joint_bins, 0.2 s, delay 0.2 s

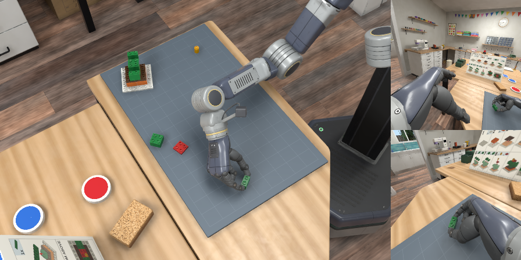R joints 22 41 -13 61 57 -79 -11, 610 -160 40, -17 64 -75, 97 26 0, 15, tips 15 25 124, 15 66 125, 6 44 68, -10 40 60, -21 40 54. L joints -74 65 69 145 -24 -91 -8, 427 105 286, 51 -57 -64, -85 -42 -30, 96, tips 15 12 123, 21 -106 124, 4 -106 125, -13 -107 122, -28 -104 102. Torso joints 587. Base. Camera 1055 90 1125, -39 -35 -85, -63 78 -4

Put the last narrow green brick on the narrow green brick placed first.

142 125 134 138 124 122 134 2 128 128 128 128 128 128 128 128 127 128 129 127 128 128 127 128 128 128 128 128 128 128 255 128 128 128 128 128 128 128 128 128 128 128 128 128 128 128 128 128 128 128
